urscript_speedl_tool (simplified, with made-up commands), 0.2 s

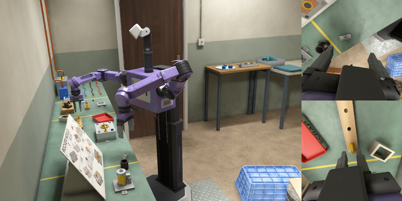R -573 659 1886, 0 100 0, -96 0 -29, 26. L -161 613 1352, 0 100 0, 48 0 88, 94. Base. Camera 755, -1 31 95, 100 4 0

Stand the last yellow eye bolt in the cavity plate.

right: speedl(in_tool([-0.002, 0.005, 0.044, 0.00, 0.00, 0.02]), a=5)
right: rq_move(184)
left: speedl(in_tool([0.000, 0.000, 0.000, 0.00, 0.00, 0.00]), a=5)
left: rq_move(0)
set_base([0.000, 0.000, 0.00])
